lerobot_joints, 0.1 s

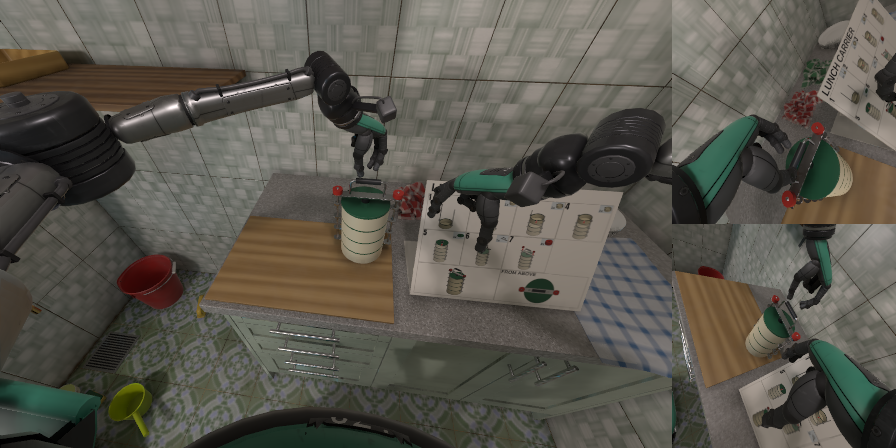R joints 128 67 -128 126 -93 45 -157, 416 -160 1192, 0 0 -100, 79 61 -1, 89, tips 15 -4 124, 24 98 126, 6 101 126, -10 40 66, -21 39 59. L joints 91 29 -87 84 78 -59 23, 565 9 1206, -1 -1 -100, -81 59 0, 28, tips 15 -25 124, 24 -69 125, 7 -68 125, -10 -40 66, -22 -39 59. Torso joints 444. Base. Head 8 45. Camera 81 12 1506, 70 10 -71, 14 -99 0
{"right_j1.pos": 128.2, "right_j2.pos": 66.7, "right_j3.pos": -127.8, "right_j4.pos": 126.5, "right_j5.pos": -93.3, "right_j6.pos": 45.3, "right_j7.pos": -157.3, "right_grip.pos": 93, "right_thumb_x.pos": 15.4, "right_thumb_y.pos": -4.4, "right_thumb_z.pos": 124.5, "right_index_x.pos": 23.5, "right_index_y.pos": 97.7, "right_index_z.pos": 126.0, "right_middle_x.pos": 6.0, "right_middle_y.pos": 101.3, "right_middle_z.pos": 125.5, "right_ring_x.pos": -10.0, "right_ring_y.pos": 39.9, "right_ring_z.pos": 66.3, "right_little_x.pos": -20.9, "right_little_y.pos": 38.9, "right_little_z.pos": 59.4, "left_j1.pos": 91.4, "left_j2.pos": 29.0, "left_j3.pos": -86.6, "left_j4.pos": 84.4, "left_j5.pos": 77.6, "left_j6.pos": -59.4, "left_j7.pos": 23.0, "left_grip.pos": 29, "left_thumb_x.pos": 14.7, "left_thumb_y.pos": -25.4, "left_thumb_z.pos": 124.5, "left_index_x.pos": 23.6, "left_index_y.pos": -68.5, "left_index_z.pos": 125.1, "left_middle_x.pos": 6.6, "left_middle_y.pos": -68.4, "left_middle_z.pos": 125.3, "left_ring_x.pos": -10.0, "left_ring_y.pos": -40.2, "left_ring_z.pos": 65.8, "left_little_x.pos": -21.6, "left_little_y.pos": -39.4, "left_little_z.pos": 59.2, "t1.pos": 443.6, "forward.pos": 0.0, "left.pos": 0.0, "turn_left.pos": 0.0, "pan.pos": 8.1, "tilt.pos": 44.9}

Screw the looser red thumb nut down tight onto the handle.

{"right_j1.pos": 125.2, "right_j2.pos": 58.4, "right_j3.pos": -124.2, "right_j4.pos": 121.7, "right_j5.pos": -95.7, "right_j6.pos": 44.8, "right_j7.pos": -148.2, "right_grip.pos": 77, "right_thumb_x.pos": 15.4, "right_thumb_y.pos": 2.2, "right_thumb_z.pos": 124.2, "right_index_x.pos": 23.6, "right_index_y.pos": 87.5, "right_index_z.pos": 125.4, "right_middle_x.pos": 6.0, "right_middle_y.pos": 89.5, "right_middle_z.pos": 125.0, "right_ring_x.pos": -10.0, "right_ring_y.pos": 40.0, "right_ring_z.pos": 66.7, "right_little_x.pos": -21.2, "right_little_y.pos": 39.0, "right_little_z.pos": 60.1, "left_j1.pos": 89.9, "left_j2.pos": 34.4, "left_j3.pos": -84.6, "left_j4.pos": 85.3, "left_j5.pos": 82.4, "left_j6.pos": -58.9, "left_j7.pos": 12.6, "left_grip.pos": 35, "left_thumb_x.pos": 14.8, "left_thumb_y.pos": -22.6, "left_thumb_z.pos": 124.5, "left_index_x.pos": 23.6, "left_index_y.pos": -71.2, "left_index_z.pos": 125.1, "left_middle_x.pos": 6.6, "left_middle_y.pos": -71.2, "left_middle_z.pos": 125.3, "left_ring_x.pos": -10.0, "left_ring_y.pos": -40.1, "left_ring_z.pos": 65.8, "left_little_x.pos": -21.3, "left_little_y.pos": -39.5, "left_little_z.pos": 58.6, "t1.pos": 443.4, "forward.pos": 0.0, "left.pos": 0.0, "turn_left.pos": 0.0, "pan.pos": 8.2, "tilt.pos": 44.9}
